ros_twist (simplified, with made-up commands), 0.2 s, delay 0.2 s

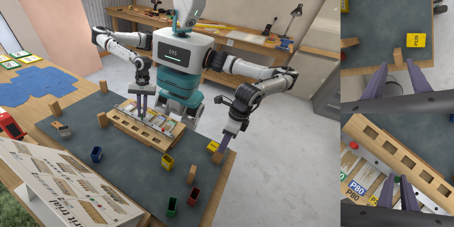R 436 9 943, 23 13 -96, 49 -87 0, 15. L 420 431 982, 2 0 -100, -100 -2 -2, 46. Base. Camera 923 427 1512, -67 -35 -65, -52 85 8

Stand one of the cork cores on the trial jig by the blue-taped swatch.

right_twist: {linear: {x: 0.001, y: -0.004, z: -0.013}, angular: {x: 0.01, y: 0.06, z: 0.00}}
right_gripper: {position: 0.000}
left_twist: {linear: {x: -0.010, y: -0.004, z: -0.106}, angular: {x: 0.02, y: 0.06, z: 0.17}}
left_gripper: {position: 0.046}
cmd_vel: {linear: {x: 0.000, y: 0.000}, angular: {z: 0.00}}
